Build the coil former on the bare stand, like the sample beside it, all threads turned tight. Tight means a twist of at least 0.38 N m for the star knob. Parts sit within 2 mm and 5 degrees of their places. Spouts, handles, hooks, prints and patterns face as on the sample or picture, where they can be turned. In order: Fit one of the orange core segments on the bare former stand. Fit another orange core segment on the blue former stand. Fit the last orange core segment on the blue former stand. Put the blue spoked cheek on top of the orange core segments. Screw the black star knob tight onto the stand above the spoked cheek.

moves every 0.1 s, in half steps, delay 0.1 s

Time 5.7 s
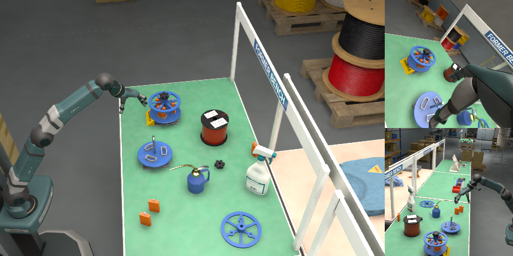C545 R431806594500600499586500552096t515488623i521606624m504606625e341797536

hold
Rm500498500
Ri498500500m500481499
Ri496500500m500456485
Ri495500500m501445462
Rm502459456
Ri498500500m502483469
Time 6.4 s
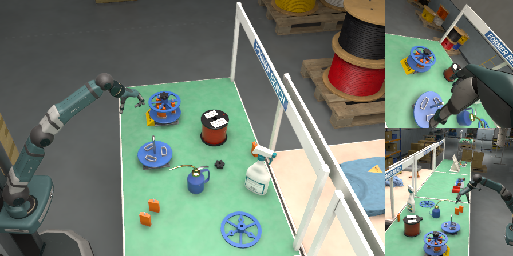C545 R431806594500600499586500552076t515488623i517605624m505553599e341797536

Rm501496487
Rm500499494
Rm500500496
R500496500m500500497
R500488500e500488500
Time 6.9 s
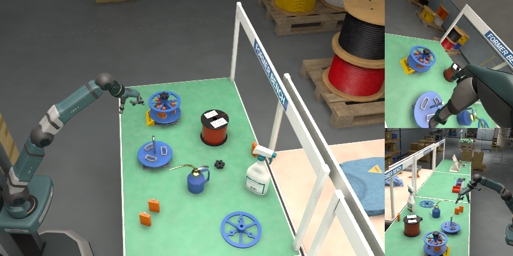C545 R431806594500600499586500552072t515488623i516605624m506544575e341796536

R500480500e499474499
R499468499e499464499
R500458500e501464501
R500450500e507464504
R500450500e509466506
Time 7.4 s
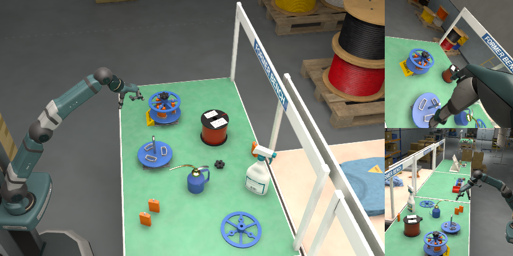C545 R431796594500600499586500552072t515488623i516605624m506544575e342788537

R500456500e504464501
R501460499e500460500
R500460500e500458500
R500458500e500460500
R500460500e499458499
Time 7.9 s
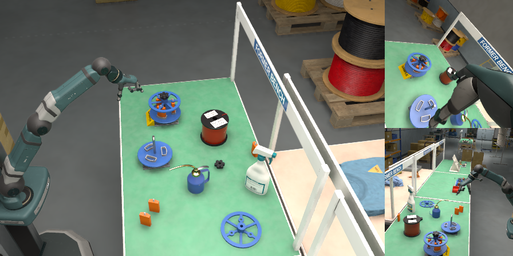C545 R431785594500600499586500552072t515488623i516605624m506544575e342780537

R500460500e499458499
R500458500e500460500
R500458500e501460501
R500462500e499458499
R500462500e497458497
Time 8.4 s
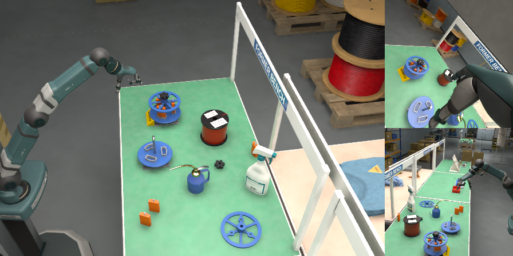C545 R431773594500600499586500552072t515488623i516605624m506544575e342766537

R499458499e500460500
R501460499e500460500
R501460499e500460500
R500460500e499458499
R500460500e499458499
